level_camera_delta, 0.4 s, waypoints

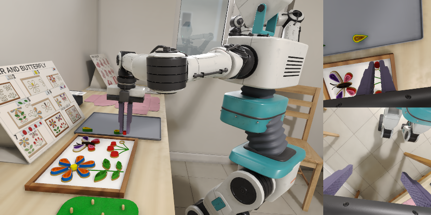R 386 96 1170, 0 100 0, -76 0 -66, 128. L -112 313 725, 0 100 1, 100 0 -2, 14. Base. Camera 370, 3 28 96, 100 -9 0

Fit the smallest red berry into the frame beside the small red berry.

R500500500500500500500 L494509482499499500495
